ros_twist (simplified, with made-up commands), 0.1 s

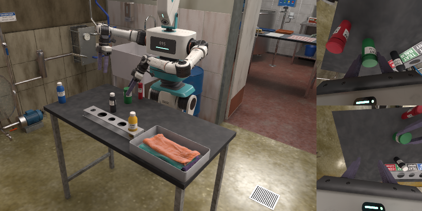R 427 -301 216, 13 -4 -99, 27 96 0, 64. L 379 -122 83, 31 -39 -87, 78 63 0, 54. Base. Camera 1620 909 791, -76 -48 -45, -55 84 3

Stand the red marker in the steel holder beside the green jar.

right_twist: {linear: {x: -0.045, y: 0.063, z: -0.019}, angular: {x: -0.01, y: -0.04, z: -0.33}}
right_gripper: {position: 0.055}
left_twist: {linear: {x: 0.031, y: 0.033, z: 0.061}, angular: {x: 0.01, y: 0.01, z: 0.09}}
left_gripper: {position: 0.045}
cmd_vel: {linear: {x: 0.000, y: 0.000}, angular: {z: 0.00}}
